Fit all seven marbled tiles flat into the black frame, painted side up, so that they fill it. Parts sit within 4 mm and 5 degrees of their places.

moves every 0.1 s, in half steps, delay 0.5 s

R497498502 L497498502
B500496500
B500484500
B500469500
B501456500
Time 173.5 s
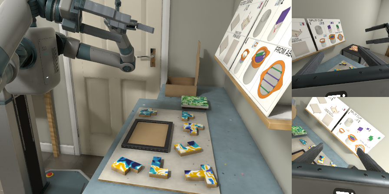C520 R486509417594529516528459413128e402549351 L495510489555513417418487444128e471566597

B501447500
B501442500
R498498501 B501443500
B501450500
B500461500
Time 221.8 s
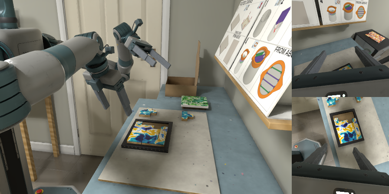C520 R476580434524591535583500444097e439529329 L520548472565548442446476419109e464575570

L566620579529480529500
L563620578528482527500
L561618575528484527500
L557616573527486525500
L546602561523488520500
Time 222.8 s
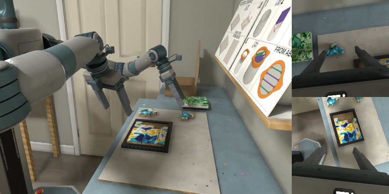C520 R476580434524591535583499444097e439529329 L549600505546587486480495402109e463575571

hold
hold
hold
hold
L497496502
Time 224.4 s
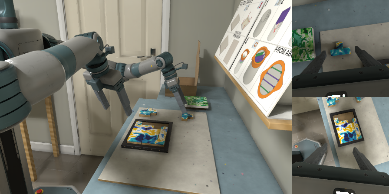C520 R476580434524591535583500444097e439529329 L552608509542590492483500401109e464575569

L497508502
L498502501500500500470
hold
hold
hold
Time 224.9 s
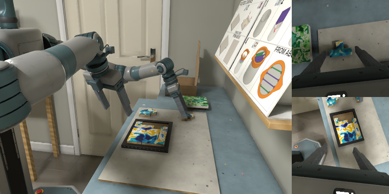C520 R476580434524591535583500444097e439529329 L553616509542590492483500401109e463578568

L498496501
L498482501
L494466499500504500500
L479446490500518500500
L458440480500538500500
L438446469500556500500
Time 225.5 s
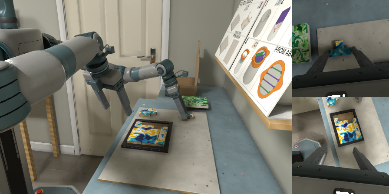C520 R476580434524591535583500444097e439529329 L553618510542590493483500401088e462579568

L425462464500568500500
L417474460498576501500
L413484457498578501500
L413488457498580501500
R498498501 L411492459499580503500
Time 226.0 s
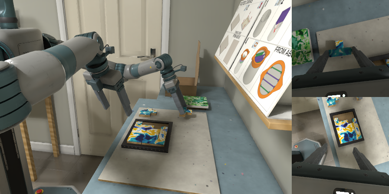C520 R476580434524591535583500444097e439529329 L549610507541590487470500404088e463576571

L410496460499580503500
L408498461501578502500
L408502461500578500500e498508497
L409504463498578501500
L410510464498576501500
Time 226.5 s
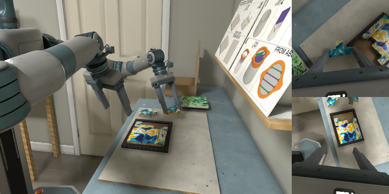C520 R476580434524591535583500444097e439529329 L533605499529590468425501434088e460574579

L417516470498572501500
L433520476500556500500
L455522484501540502500
L474516491
hold
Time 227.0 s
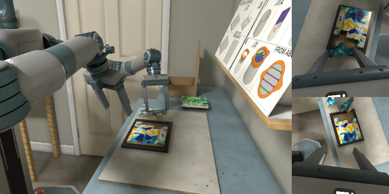C520 R476580434524591535583500444097e439529329 L514605490507590458401501485088e459575580

hold
hold
L498498501
L498502504
L498508504
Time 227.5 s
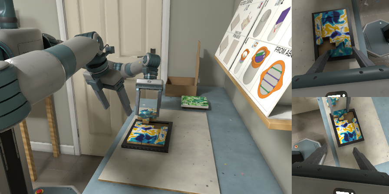C520 R476580434524591535583500444097e439529329 L503610486492591458402500518088e459576578

L498510504
L498512501500502500500
L498512501
L498512501
L498512501
L497512502
L497512502
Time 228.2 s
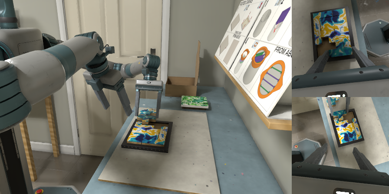C520 R476580434524591535583500444097e439529329 L503611486492591458402500518088e459577578

L495510503
L495508503
L497506502
hold
L497502502500500500500
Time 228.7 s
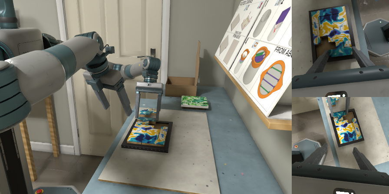C520 R476580434524591535583500444097e439529329 L503614486491591458402499519088e458578578

hold
hold
L498498501500500500500
hold
hold
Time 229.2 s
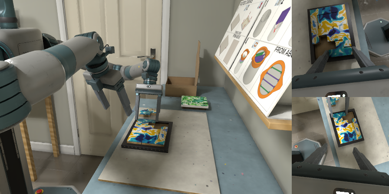C520 R476580434524591535583500444097e439529329 L502616487492590458402500519088e457579579

hold
L498498501500500500510
L498498501500500500509
hold
L498486501
L498472504
L498452526509500499500
L499440556521500495504
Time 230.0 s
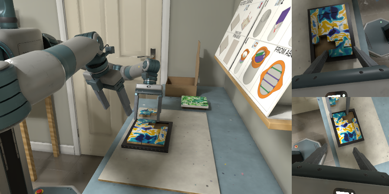C520 R476580434524591535583500444097e439529329 L502616487492590458402500519098e457580579

L504444594534500494500
L505458622545500491508e512410543
L507482635549500491500e507394553
L508498637549500491504e500404550
L506514612540500492500e496440534
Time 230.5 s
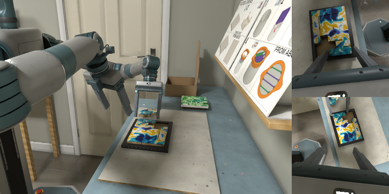C520 R476580434524591535583500444097e439529329 L502611489492591460402500519097e458577579

L503522575528500495500
L500520539
L501512516
hold
hold
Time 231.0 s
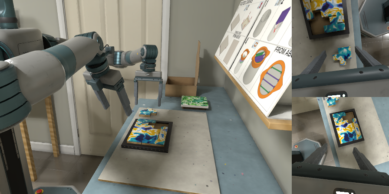C520 R476580434524591535583500444097e439529329 L504605514498600491402500519109e460559588

L497498499
hold
L497506499
L500522500
L503538501
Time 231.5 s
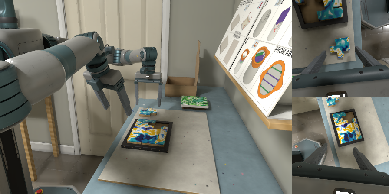C520 R476580434524591535583500444097e439529329 L505609521500600500402500519109e459556591

L503544501
L501540502
L498528501
L498516501
hold
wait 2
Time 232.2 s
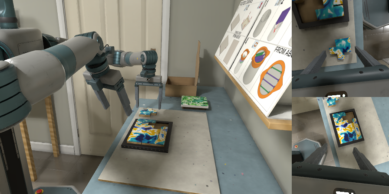C520 R476580434524591535583500444097e439529329 L505614521500600500402500519109e459559591

L498498501500500500470
hold
hold
hold
L497492499
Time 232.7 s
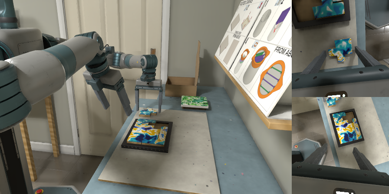C520 R476580434524591535583500444097e439529329 L505618521500600500402500519109e458561591

L497478499
L499460496500494500500
L503450486500474500500
L505448475500452500500e522462483
L506460467500434500500e525462476
L507472464500424500500
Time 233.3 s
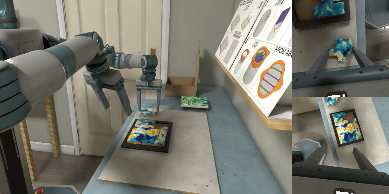C520 R476580434524591535583500444097e439529329 L505618521500600500402500519088e458561591

L507482461500420500500
L507486461500418500500e522492465
L507488461499418498500e524478467
L507490461499418498500e522478468
L507490461499418498500
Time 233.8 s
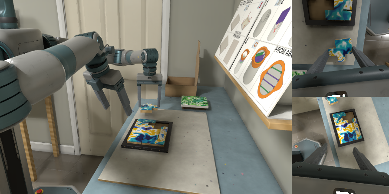C520 R476580434524591535583500444097e439529329 L506609518500600500400500496088e461555588

L507492461500420500500
L507494461500420500500
L507494461500418500500
L507494461500418500500
L507494461500418500500e519484463
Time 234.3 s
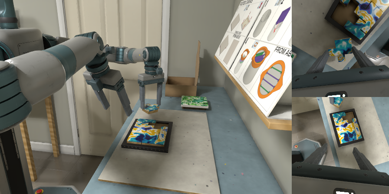C520 R476580434524591535583500444097e439529329 L508607509500600500420500441088e466551582

L507496461500418500500e519480463
L509496463499418498500e517484464
L507498461499418498500
L507498461499418498500
L507500461500418500500
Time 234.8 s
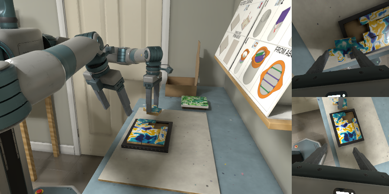C520 R476580434524591535583500444097e439529329 L510606501500600500467500406088e469552574

L507500461500418500500
L509502463500420500500
L507502461500420500500
L507504461500420500500
L507506461500418500500
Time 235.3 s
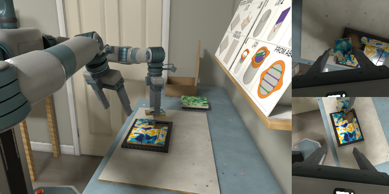C520 R476580434524591535583500444097e439529329 L512605493500600500521500402088e472550567

L507510464499420498500
L507512468499428498500
L505516475499446498500
L502514484500464500500
L500510493
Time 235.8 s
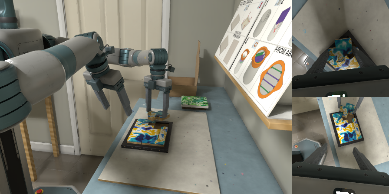C520 R476580434524591535583500444097e439529329 L514606484500600500576500436088e475552558

hold
hold
hold
hold
L498502504500498500500
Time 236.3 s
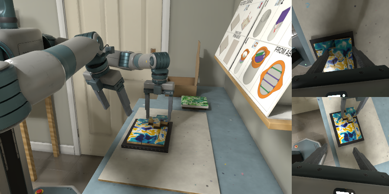C520 R476580434524591535583500444097e439529329 L516609477500600500598500478088e476555551

L498506504
L498510504
L497510502
L497510502
L497510502
L498510501
L498510501
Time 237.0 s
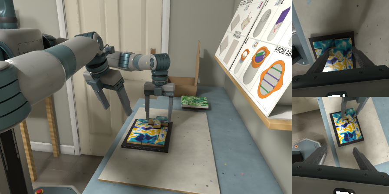C520 R476580434524591535583500444097e439529329 L516611477500600500598500481088e476556551

L498510501
L498510501
hold
hold
hold
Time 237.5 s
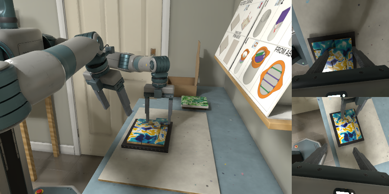C520 R476580434524591535583500444097e439529329 L516613477500600500598500482088e475557551

L497498502500500500510
L497498502500500500509
hold
hold
L498496501
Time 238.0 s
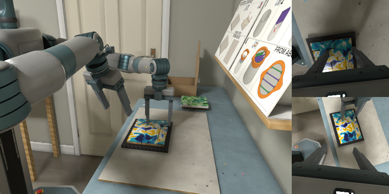C520 R476580434524591535583500444097e439529329 L516615477500600500598500482088e475558551

L498484501
L498466504500502500500
L489444512503518498500
L477430523509542496503e510432515
L466428532514564493500e509408528
L462434540519576492500e505398535
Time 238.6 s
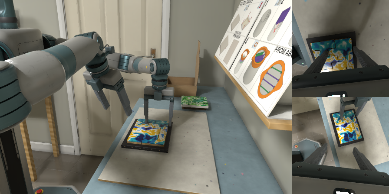C520 R476580434524591535583500444097e439529329 L516615477500600500598500482097e475558551

L462442543518580490500e498418540
L462446543517582489505e493436543
L463450542515582487500
L462452540514584485500
L463454537510584483500
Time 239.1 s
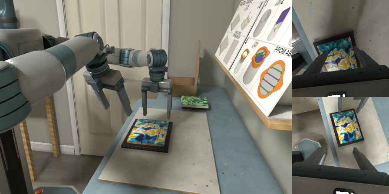C520 R476580434524591535583500444097e439529329 L513605479503600504593499463100e476548554

L461454536509582482505
L463454535506582481500
L462456533504582481500
L463458530501582480500
L463460527499578481500
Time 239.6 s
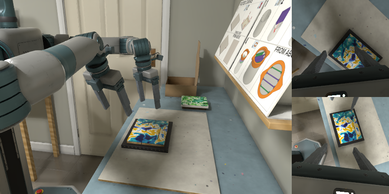C520 R476580434524591535583500444097e439529329 L507595487515598511560499420105e475534563

L469468521497564485500e453490580
L475476517498546489500e462494562
L485486510498528494500
hold
L496498501
